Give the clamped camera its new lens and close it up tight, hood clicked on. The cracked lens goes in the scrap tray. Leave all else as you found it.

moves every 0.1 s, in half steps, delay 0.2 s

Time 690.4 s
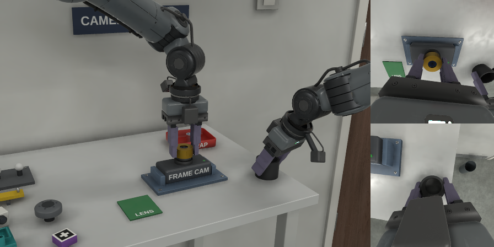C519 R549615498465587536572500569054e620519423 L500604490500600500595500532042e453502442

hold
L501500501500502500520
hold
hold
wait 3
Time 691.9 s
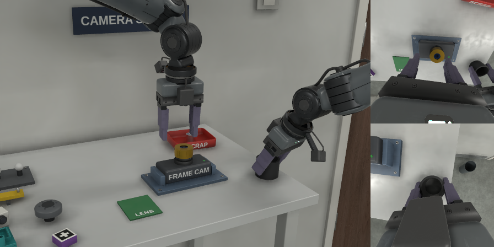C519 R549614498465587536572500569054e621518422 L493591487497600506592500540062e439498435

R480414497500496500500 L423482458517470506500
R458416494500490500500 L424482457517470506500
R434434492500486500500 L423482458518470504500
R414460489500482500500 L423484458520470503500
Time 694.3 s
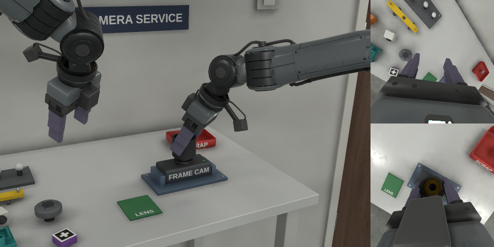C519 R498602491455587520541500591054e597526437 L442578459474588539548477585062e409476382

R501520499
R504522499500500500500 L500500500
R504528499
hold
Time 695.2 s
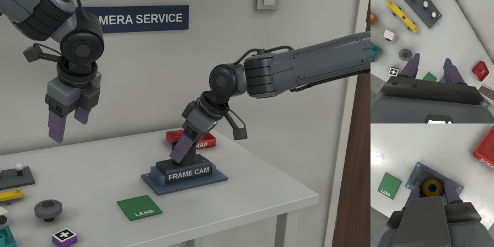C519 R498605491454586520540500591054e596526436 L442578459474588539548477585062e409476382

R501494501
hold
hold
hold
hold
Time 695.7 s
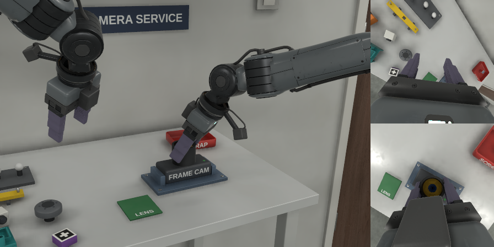C519 R498605491454586520540500591054e596526437 L442578459474588539548477585062e409476382

R501496501
R501498501500500497529
R501500501
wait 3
R501502499500500500500
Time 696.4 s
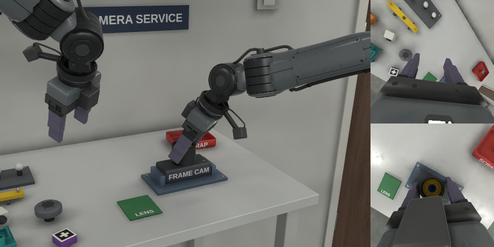C519 R498604492455587520541500591082e596526437 L442578459474588539548477585062e409476382

R501498499
R507488496
R516474493
R527456487
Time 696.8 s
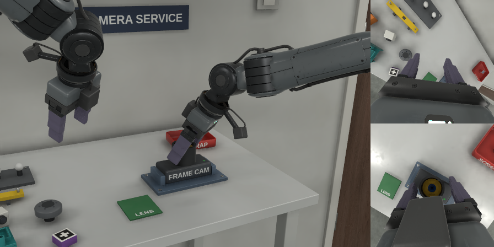C519 R498604491454587520541500591083e596526437 L442578459474588539548477585062e409476382

R534442489
R550442499
R561448513
R566458525
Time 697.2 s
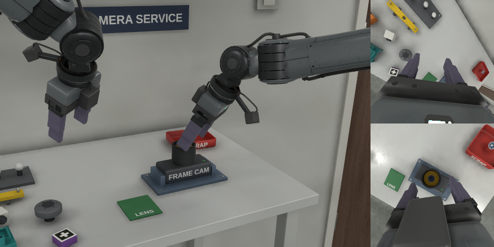C519 R504593489454587520541500591083e603525433 L442578459474588539548477585062e409476382

R563466527
R549476524
R532486516
R514494509
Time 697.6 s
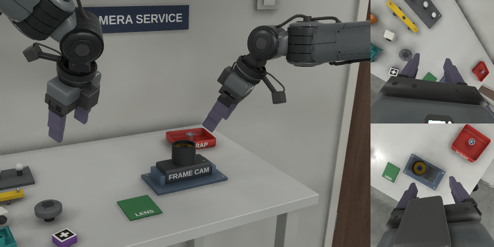C519 R520584495455587520541500591083e613522427 L442578459474588539548477585062e409476382

R504498501
hold
hold
hold
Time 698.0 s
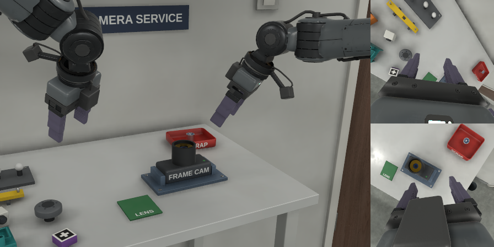C519 R521583496455587520541500591083e613522426 L442578459474588539548477585062e409476382

hold
hold
hold
hold
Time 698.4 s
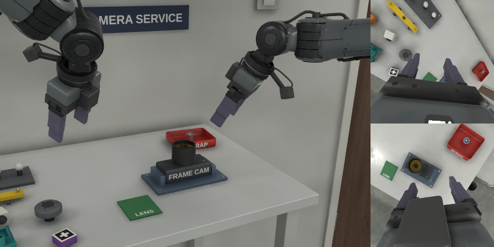C519 R521583496455587520541500591083e614522426 L442578459474588539548477585062e409476382

hold
hold
hold
hold
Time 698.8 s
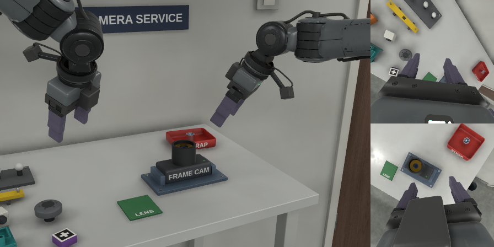C519 R521583496455587520541500591083e614522426 L442578459474588539548477585062e409476382

done
